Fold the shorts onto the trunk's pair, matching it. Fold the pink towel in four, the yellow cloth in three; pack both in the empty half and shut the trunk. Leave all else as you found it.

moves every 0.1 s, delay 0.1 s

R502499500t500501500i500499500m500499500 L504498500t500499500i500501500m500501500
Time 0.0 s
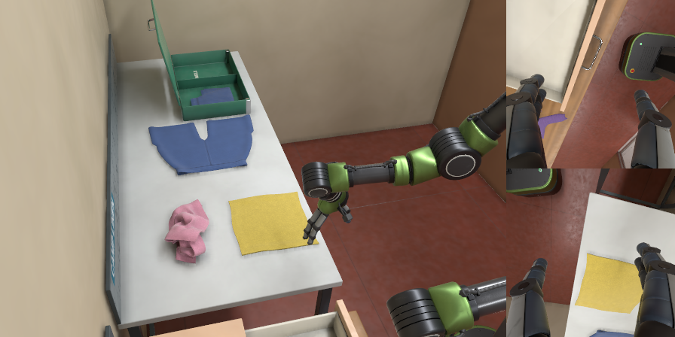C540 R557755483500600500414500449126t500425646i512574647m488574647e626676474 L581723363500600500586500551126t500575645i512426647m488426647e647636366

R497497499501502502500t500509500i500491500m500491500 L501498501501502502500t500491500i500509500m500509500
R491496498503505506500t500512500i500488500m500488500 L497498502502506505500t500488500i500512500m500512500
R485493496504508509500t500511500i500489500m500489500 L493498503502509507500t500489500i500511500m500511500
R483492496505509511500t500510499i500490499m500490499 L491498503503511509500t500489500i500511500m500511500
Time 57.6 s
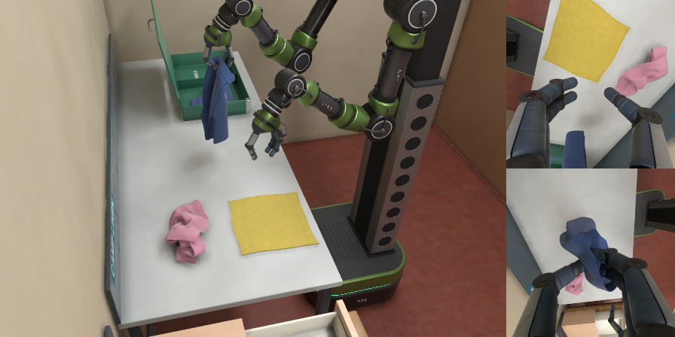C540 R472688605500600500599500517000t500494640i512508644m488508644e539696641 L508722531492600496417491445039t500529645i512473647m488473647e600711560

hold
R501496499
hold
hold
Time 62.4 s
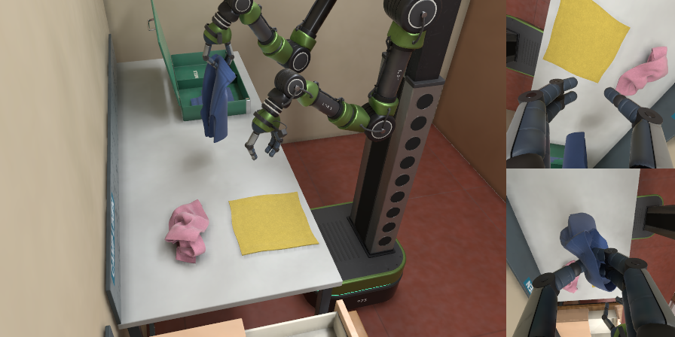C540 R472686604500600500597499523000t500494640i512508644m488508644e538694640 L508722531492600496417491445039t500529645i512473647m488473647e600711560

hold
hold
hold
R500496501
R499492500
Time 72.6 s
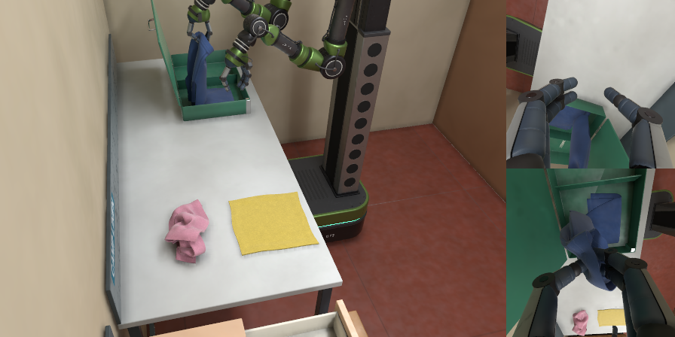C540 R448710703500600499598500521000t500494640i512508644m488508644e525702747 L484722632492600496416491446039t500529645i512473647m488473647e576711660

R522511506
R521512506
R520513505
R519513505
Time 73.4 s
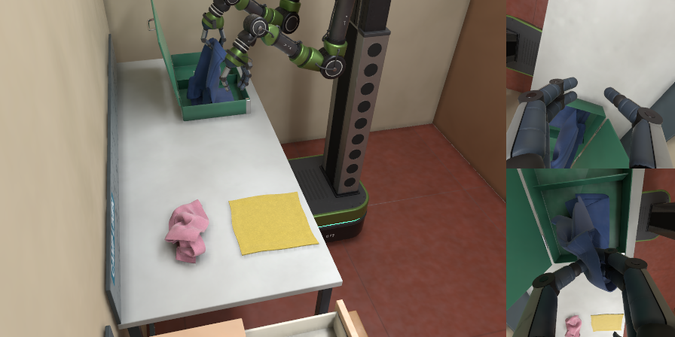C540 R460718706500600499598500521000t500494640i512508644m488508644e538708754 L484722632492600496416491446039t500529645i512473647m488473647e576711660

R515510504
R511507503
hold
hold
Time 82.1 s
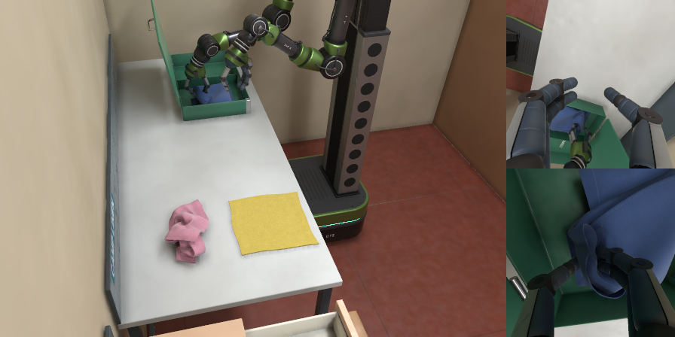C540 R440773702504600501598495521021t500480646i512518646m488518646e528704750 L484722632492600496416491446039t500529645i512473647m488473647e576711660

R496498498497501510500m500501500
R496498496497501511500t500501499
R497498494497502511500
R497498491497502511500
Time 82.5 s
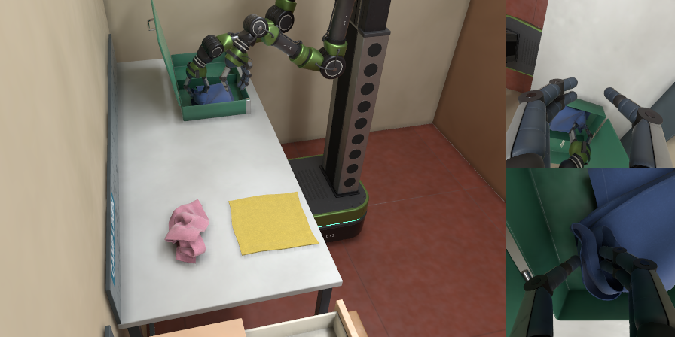C540 R438772702493600498598507520027t500477646i512521646m488521647e532706752 L484722632492600496416491446039t500529645i512473647m488473647e576711660

R498498489497502511500
R498498489497502512500
R497499489497502510500
R497499489498501508500
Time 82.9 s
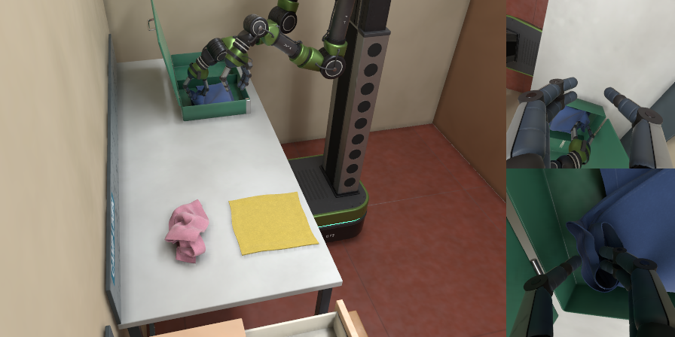C540 R437772698480598495596520517026t500478645i512521646m488521647e535707753 L484722632492600496416491446039t500529645i512473647m488473647e576711660

R496499489498501506500
R495499489498501506500
R495500490498501506500
R496499491498501506500
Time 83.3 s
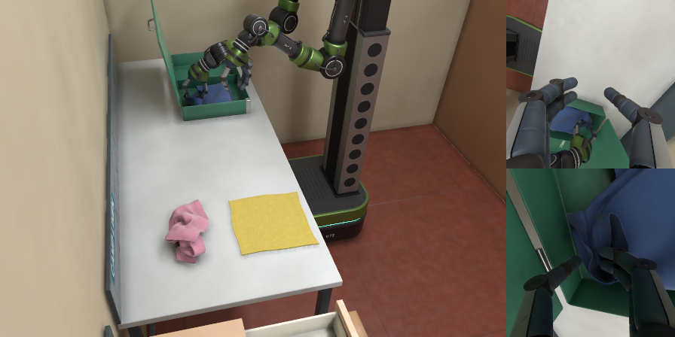C540 R435772694472596493595529515026t500478645i512521646m488521647e535707751 L484722632492600496416491446039t500529645i512473647m488473647e576711660

R497499493499500506500
R499498494499500506500
R500496497
R501492500
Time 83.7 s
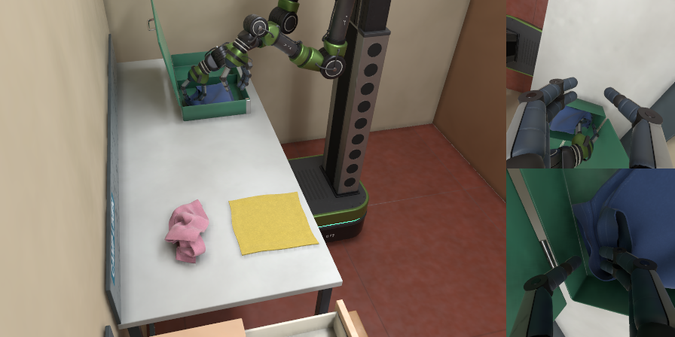C540 R433771691465593492592535514026t500478645i512521646m488521647e535706750 L484722632492600496416491446039t500529645i512473647m488473647e576711660

R501485502
R502480504
R503476504
R503475505t500499500i500501500m500501500
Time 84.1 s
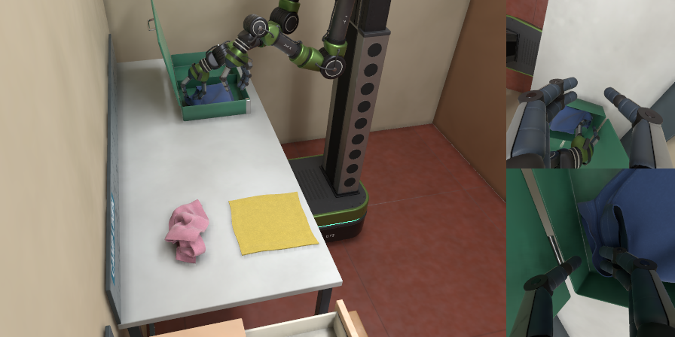C540 R433767691464593492592537514026t500478645i512521646m488521647e537707751 L484722632492600496416491446039t500529645i512473647m488473647e576711660

R504474506500500498500
R506475507501500495500t500497500i500503500m500502500
R510475508502499492500t500498500i500502500m500502500
R514475509503498491500t500497500i500503500m500503500
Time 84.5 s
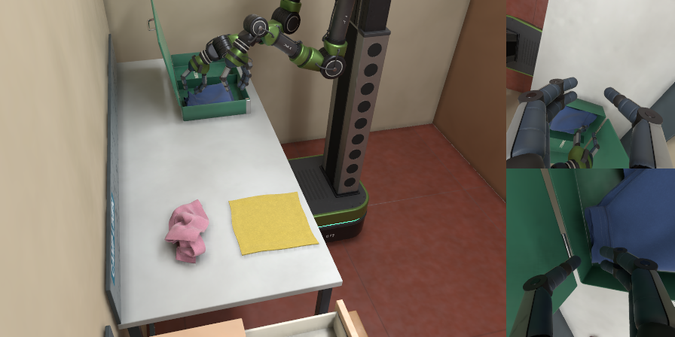C540 R434759693465593492592535514028t500477645i512522646m488522647e538708753 L484722632492600496416491446039t500529645i512473647m488473647e576711660

R517473511503498491500
R520473513503498491500t500498500i500503500m500503500
R523471515502499491500i500502500
R524473515502499492500t500499500
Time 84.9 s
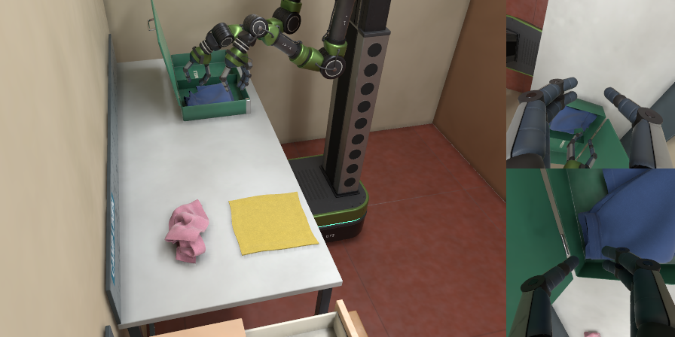C540 R440751696475597494595525517034t500474645i512525647m488525647e539708754 L484722632492600496416491446039t500529645i512473647m488473647e576711660

R518480511502499494500
hold
hold
R501499500
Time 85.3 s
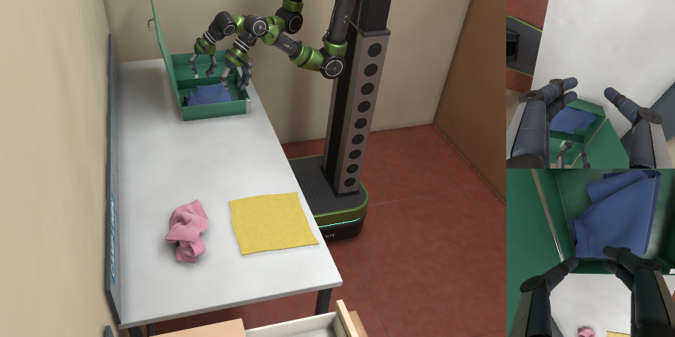C540 R446744700483598496597518519036t500473645i512526647m488526647e541709756 L484722632492600496416491446039t500529645i512473647m488473647e576711660

hold
hold
hold
hold
B500503500
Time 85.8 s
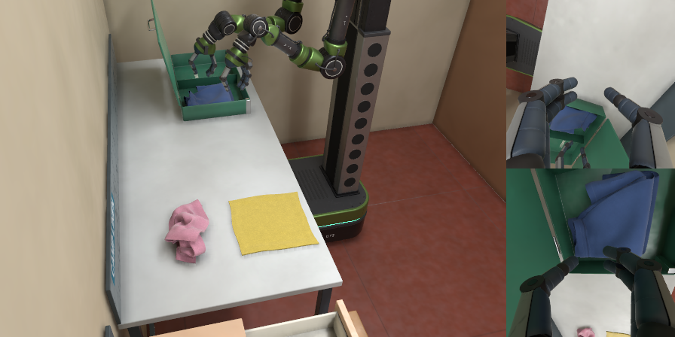C540 R446743700483599496597517519036t500473645i512526647m488526647e541709756 L484722632492600496416491446039t500529645i512473647m488473647e576711660

B501509500
R501499500 B501517500
B501523500
B501530500
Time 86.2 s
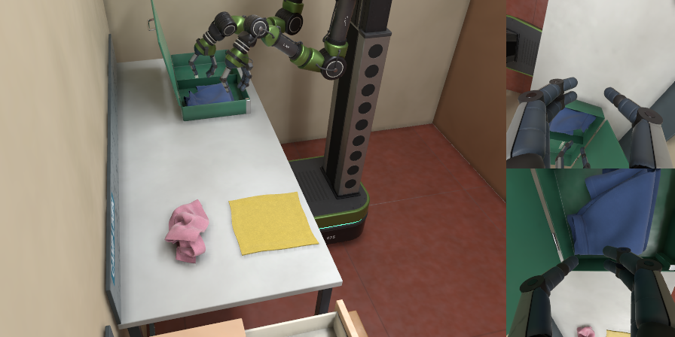C540 R447744697483599496597517519036t500473645i512526647m488526647e542709753 L484722629492600495416491446039t500529645i512473647m488473647e577711657

B502536500
B503542500
B503546500
B503552500
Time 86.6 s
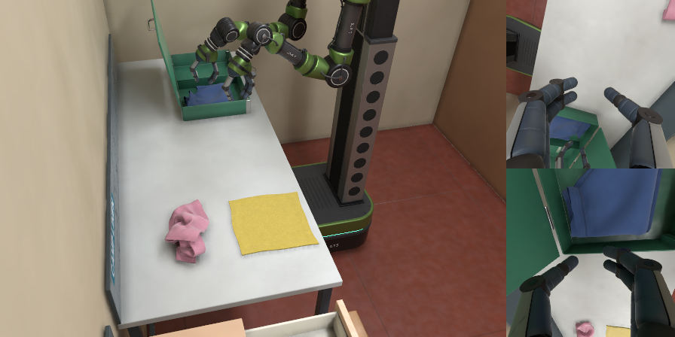C540 R450743681483598496597517519036t500473645i512526647m488526647e544709739 L487722613492600495416491446039t500529645i512473647m488473647e579711643

B503557500
B504561500
B504564500
B504567500
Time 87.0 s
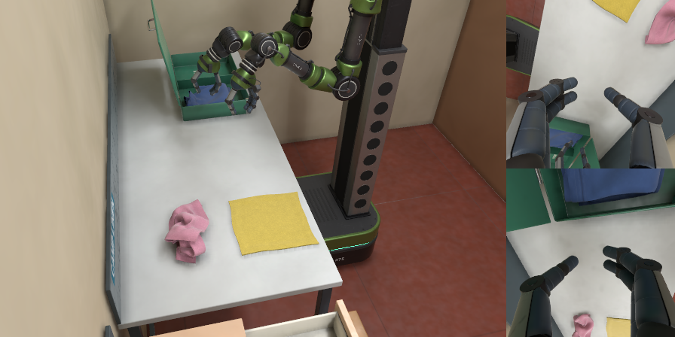C540 R454743658483598496597517519036t500473645i512526647m488526647e548709716 L491722589492600495416491446039t500529645i512473647m488473647e583711621

B504570500
B505571500
B505572500
B504573500
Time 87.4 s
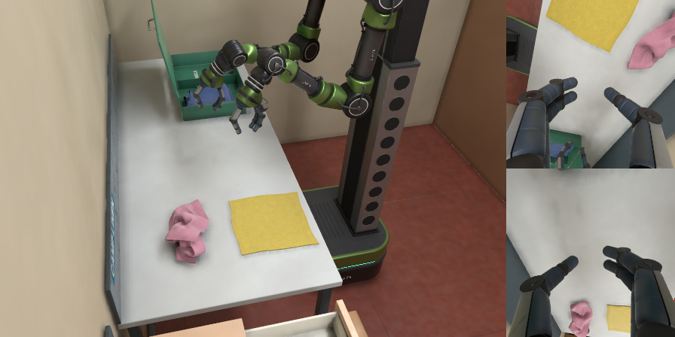C540 R458743629483598496597517519036t500473645i512526647m488526647e553709688 L496722561492600496416491446039t500529645i512473647m488473647e588711593

B504573500
B504572500
B504570500
B504568500
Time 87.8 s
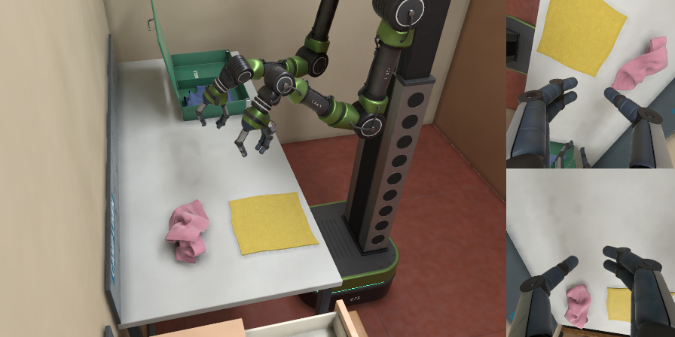C540 R463743603483598496597517519036t500473645i512526647m488526647e558709659 L501722535492600496416491446039t500529645i512473647m488473647e593711563

B504565500
B504561500
B503557500
B503553500
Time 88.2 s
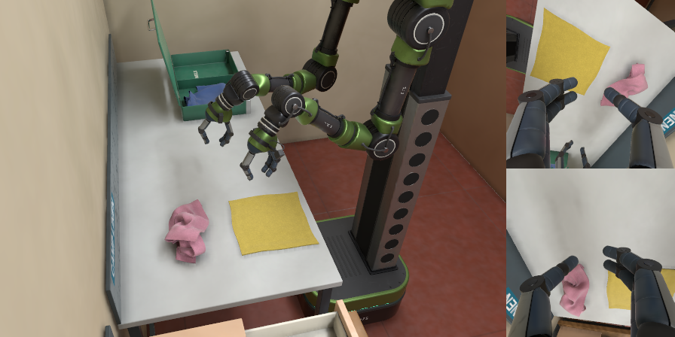C540 R468743576483599496597517519036t500473645i512526647m488526647e562709632 L505722508492600496416491446039t500529645i512473647m488473647e597711536

B503549500
B503543500
B502537500
B502531500
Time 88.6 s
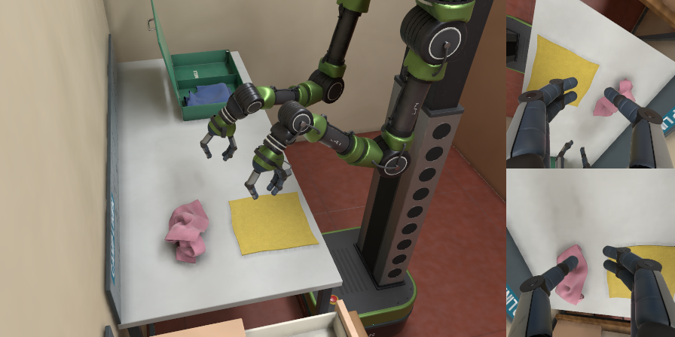C540 R471743554483599496597517519036t500473645i512526647m488526647e566709612 L509722486492600496416491446039t500529645i512473647m488473647e601711516

B502524500
B501517500
B500511500
hold
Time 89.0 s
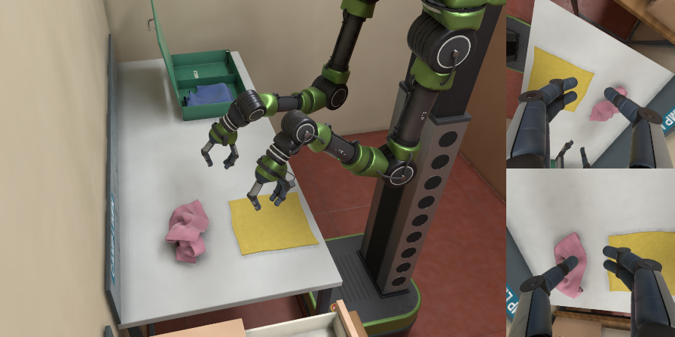C540 R473743545483599496597517519036t500473645i512526647m488526647e567709601 L510722477492600496416491446039t500529645i512473647m488473647e602711506

hold
hold
hold
hold
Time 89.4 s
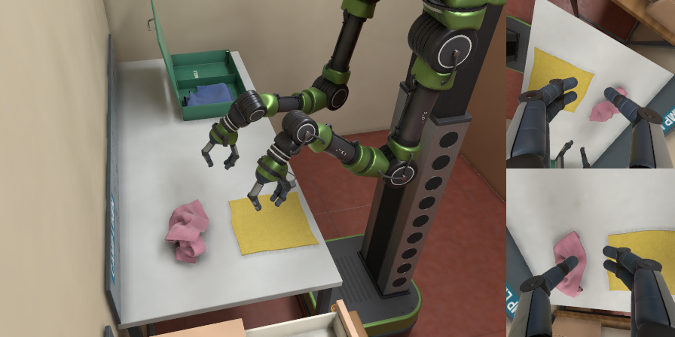C540 R473743545483599496597517519036t500473645i512526647m488526647e568709600 L511722477492600496416491446039t500529645i512473647m488473647e603711505

hold
hold
hold
hold
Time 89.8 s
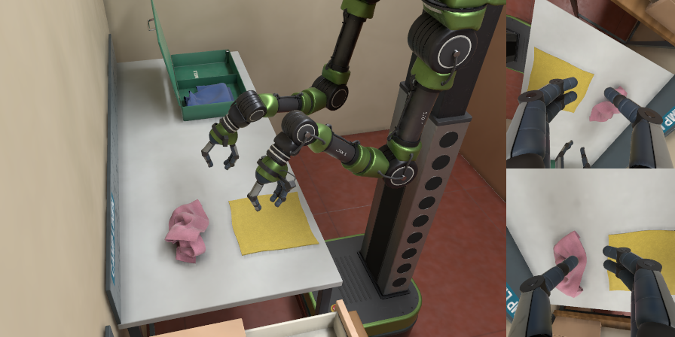C540 R473743544483599496597517519036t500473645i512526647m488526647e568709600 L511722476492600496416491446039t500529645i512473647m488473647e603711505

R498502501t500499500 L495501504499501501500i500499500m500499500
R496506501500500499500i500501500m500501500 L489503506498501503500
R493510501500501498500 L483505508498502504500
R491513502t500498500i500502500m500502500 L479506510497503505500t500501500i500499500m500499500
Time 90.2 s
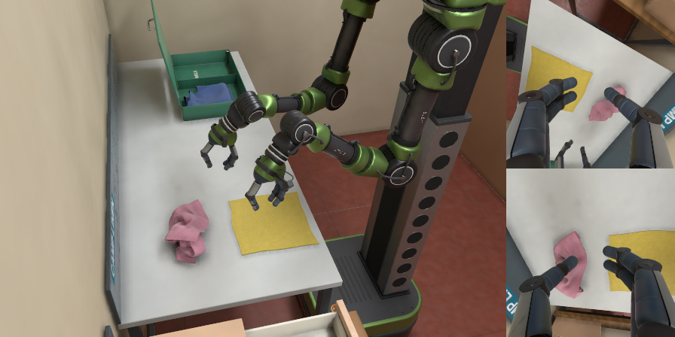C540 R472745545484599496597517519037t500472645i512526647m488526647e567709600 L508723477491599494416489447040t500529645i512472647m488472647e602711505

R489515502501501498500 L476508511497503506500
R487516502501501497500t500498500i500502500m500502500 L474510513496504507500i500499500m500499500
R487517502 L472512513496504508500t500501500
R487517502500501497500t500499500i500502500 L470514513496504509500i500499500m500499500
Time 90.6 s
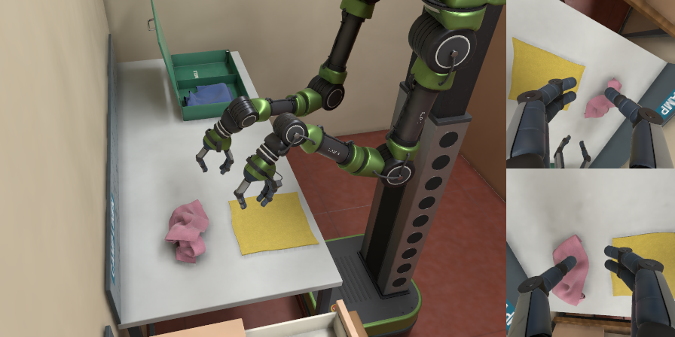C540 R469749545486599497597514518040t500471645i512528647m488528647e564708598 L501725480485599492415483450041t500529645i512472647m488472647e601711505

R488516502500501498500t500499500i500501500m500501500 L469515513495504509500
R489515502500501497500t500499500i500501500 L469517513495505509500t500501500
R491513502 L470518512495505509500
R493510501 L470520512495505510500i500499500m500499500
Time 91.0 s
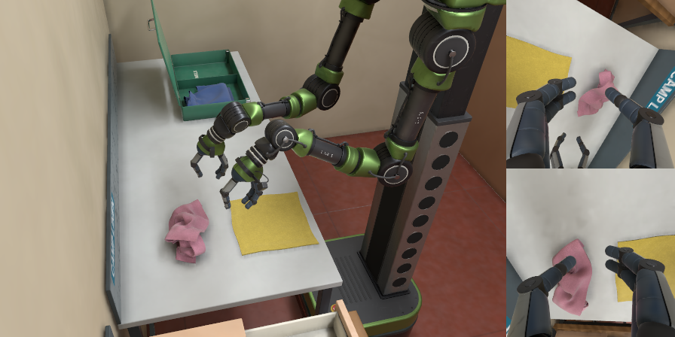C540 R464756546490600498598510516043t500470645i512529647m488529647e560706597 L489731485474596487415471456043t500530645i512471647m488471647e600711506

R496506501500500499500 L471521510495505510500
L472521510495505510500t500501500
L474522508495504510500
L476522507495503511500i500499500m500499500
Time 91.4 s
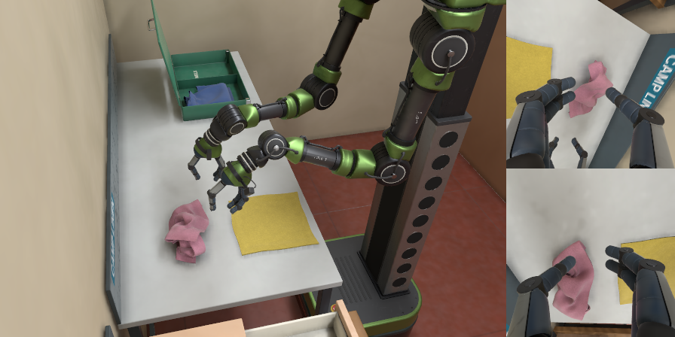C540 R462758546492600498598509516043t500469645i512530647m488529647e558705596 L478738489463591483416459463044t500531645i512470647m488470647e599711506

L479523507495503512500
L481523506496503511500
L483522505496503510500
L485521504497502509500
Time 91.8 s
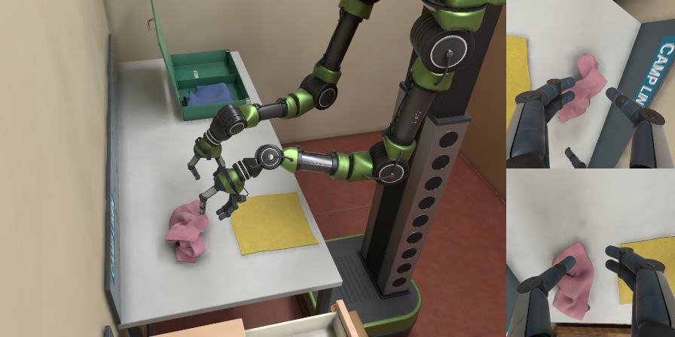C540 R462758546492600498598509516043t500469645i512530647m488529647e558705596 L470746491451585480421447468045t500532645i512469647m488469647e598711507

L488518503497502508500
L491515503498502507500
L494509502
hold
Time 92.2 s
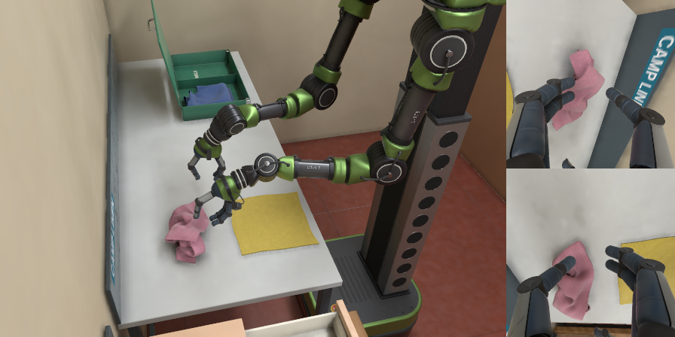C540 R462758546492600498598509516043t500469645i512530647m488529647e558705596 L466752492443580479425440472045t500532645i512469647m488469647e597710507

hold
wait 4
L502499500
hold
hold
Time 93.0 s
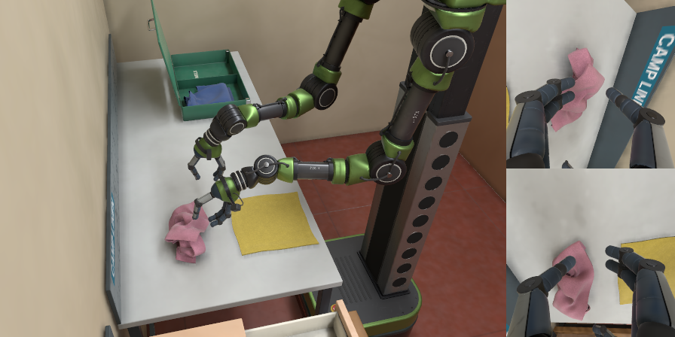C540 R462758546492600498598509516043t500469645i512530647m488529647e558705596 L465753492442579479426439472045t500532645i512469647m488469647e596710507

hold
L501504499
L501509498
L501514497
L500516497
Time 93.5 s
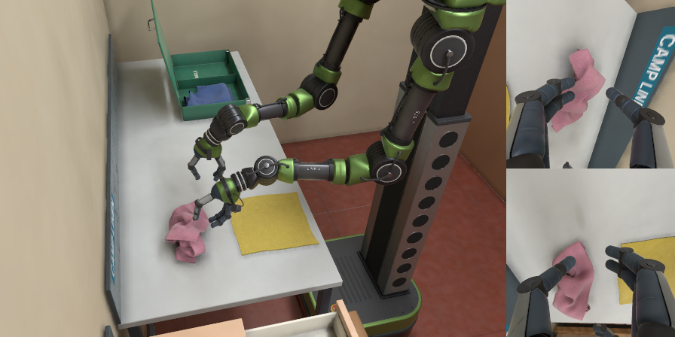C540 R462758546492600498598509516043t500469645i512530647m488529647e558705596 L465754491443579479426439472045t500532645i512469647m488469647e596710507

L499517497
L499517497
L498519497
L497519498
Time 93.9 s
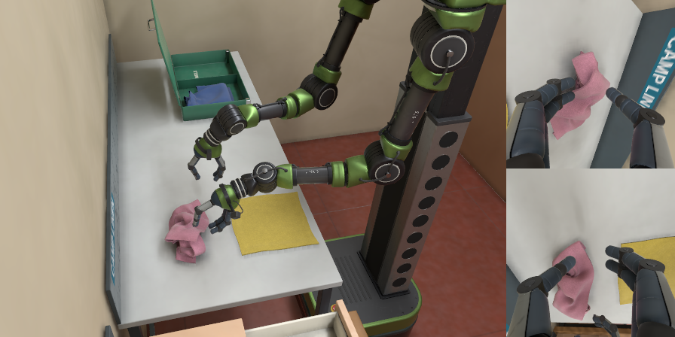C540 R462758546492600498598509516043t500469645i512530647m488529647e558705596 L465760490443579479426439472045t500532645i512469647m488469647e595710507

L495518497
L493515497
L492509497
L491504498
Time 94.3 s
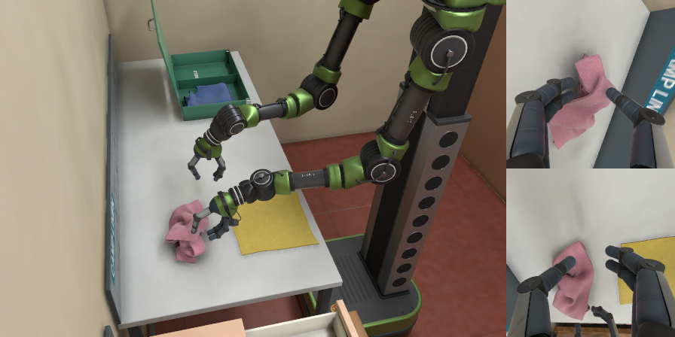C540 R462758546492600498598509516043t500469645i512530647m488529647e558705596 L463767489443579479426439472045t500532645i512469647m488469647e592709506

L492500497
L492499497
L491498497
L491498497
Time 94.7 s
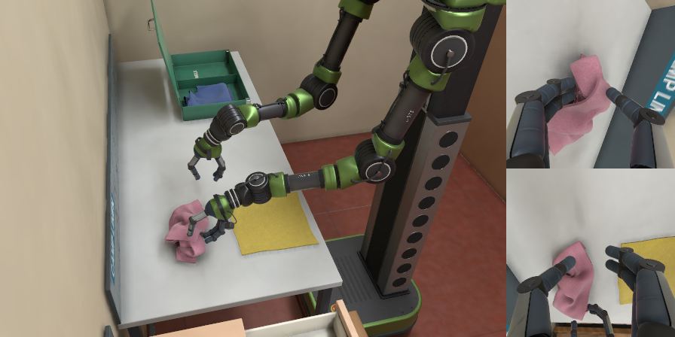C540 R462758546492600498598509516043t500469645i512530647m488529647e558705596 L460768488443579479426439472045t500532645i512469647m488469647e588709506

L491499497
L491498497
hold
hold
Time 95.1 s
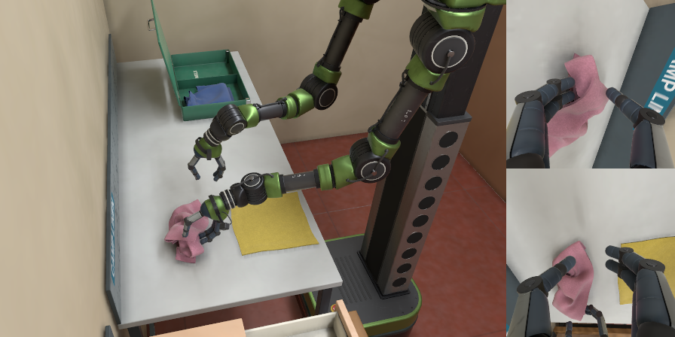C540 R462758546492600498598509516043t500469645i512530647m488529647e558705596 L456768487442579479426439472045t500532645i512469647m488469647e584708506

hold
hold
L501497501
L501495501
L501493501
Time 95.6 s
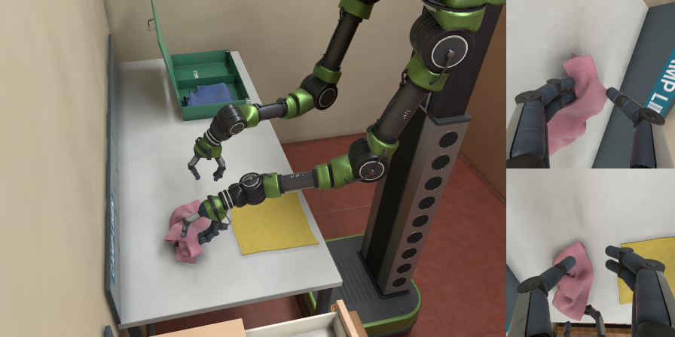C540 R462758546492600498598509516043t500469645i512530647m488529647e558705596 L456767487443579479426439472045t500532645i512469647m488469647e583707506

L502493501
L502493500
L503494500
L502495500
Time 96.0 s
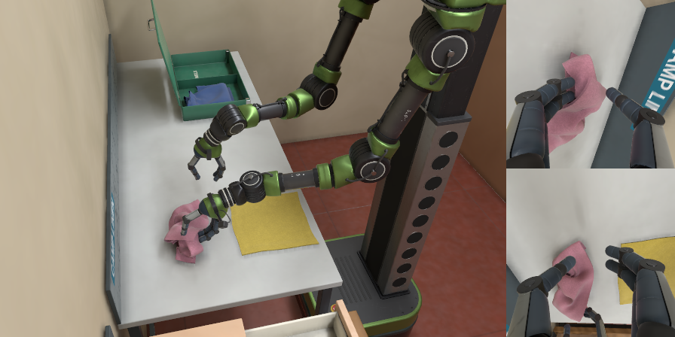C540 R462758546492600498598509516043t500469645i512530647m488529647e558705596 L456765487442579479426439472045t500532645i512469647m488469647e584708506

hold
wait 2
L503499501
L505499502
L506498502
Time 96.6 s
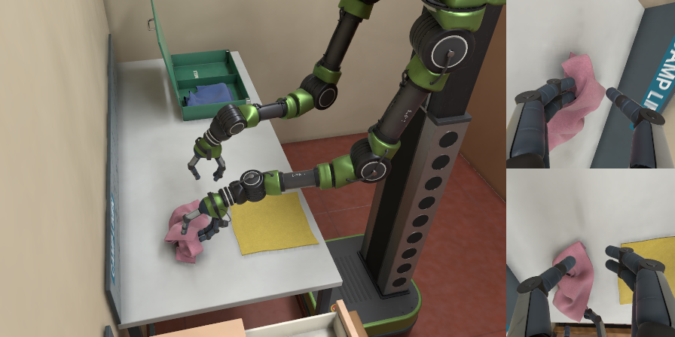C540 R462758546492600498598509516043t500469645i512530647m488529647e558705596 L456765487443579479426439472045t500532645i512469647m488469647e585708506

L505497501
L503495501
L502495501
L501495501
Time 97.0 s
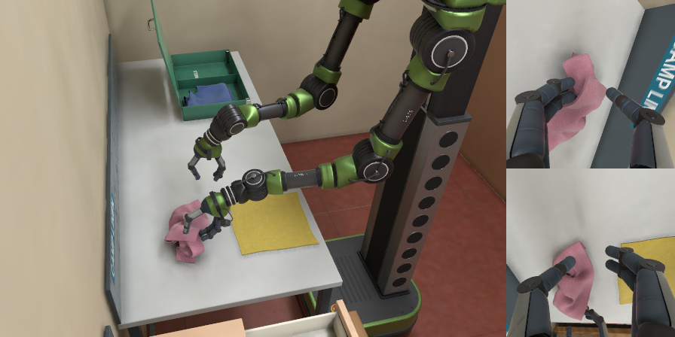C540 R462758546492600498598509516043t500469645i512530647m488529647e558705596 L458764487442579479426439472045t500532645i512469647m488469647e587708506

hold
L501498500
hold
L501499500t500495499i500503499m500504499
Lt500498500i500502500m500502500
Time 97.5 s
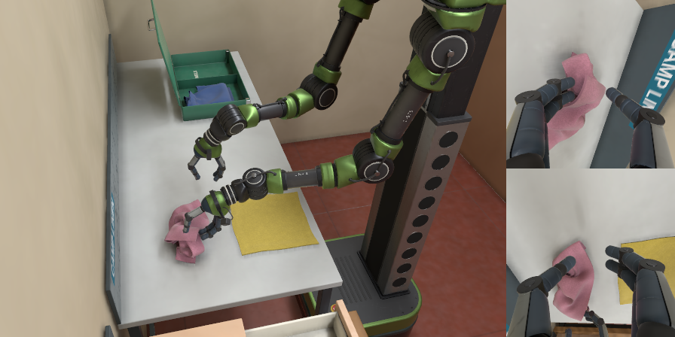C540 R462758546492600498598509516043t500469645i512530647m488529647e558705596 L458763487443579479426439472045t500532645i512469647m488469647e587708506

Lt500494499i500505499m500505499
L500499500t500498500i500502500m500502500
L499499500t500496500i500503500m500503500
L498499500t500490498i500508499m500508499
L498499500t500500501i500501500m500501500
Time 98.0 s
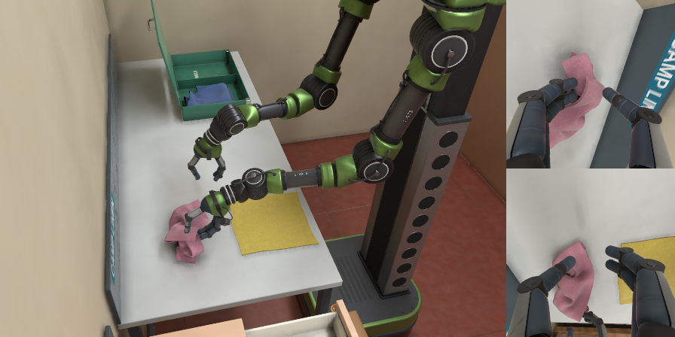C540 R462758546492600498598509516043t500469645i512530647m488529647e558705596 L457763487443579479426439472035t500526645i512474646m488474646e587708506

L497499500t500492498i500507499m500507499
L497499500t500500501i500501501m500501501
L497499500t500496499i500502500m500503500
L498499500t500488496i500510497m500510497
